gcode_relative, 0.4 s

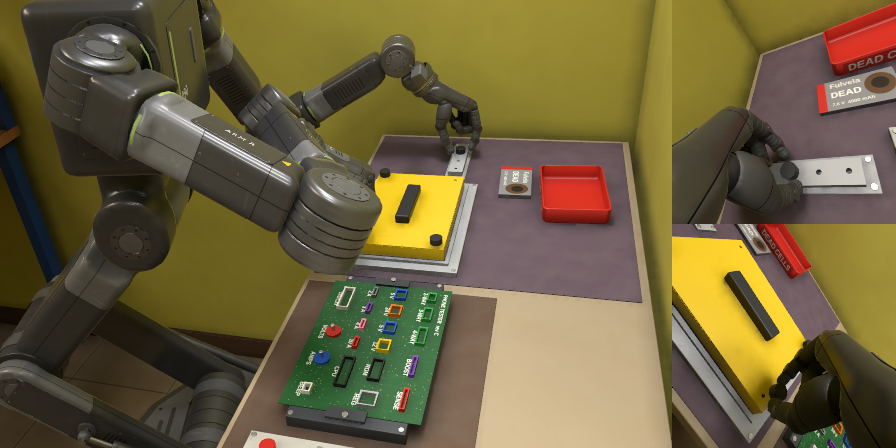R 316 -55 60, 4 -15 -99, 100 8 3, 6, tips 15 32 124, 16 63 125, 6 44 65, -10 42 57, -22 41 52. L 529 263 22, 6 -19 -98, -99 -13 -3, 16, tips 15 -25 124, 15 -68 126, 7 -44 74, -10 -40 66, -21 -39 59. Base. Camera 362 -992 636, -7 85 -53, 99 2 -10

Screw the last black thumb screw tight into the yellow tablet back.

T1 G91 G1 X0.0 Y0.0 Z0.0 A0.0 B0.0 C0.0 S0.0
T2 G91 G1 X0.1 Y0.5 Z-0.9 A0.0 B0.0 C0.0 S8.5
T2 M100 (thumb) -0.1 -5.1 0.0
T2 M100 (index) 0.1 5.2 0.0
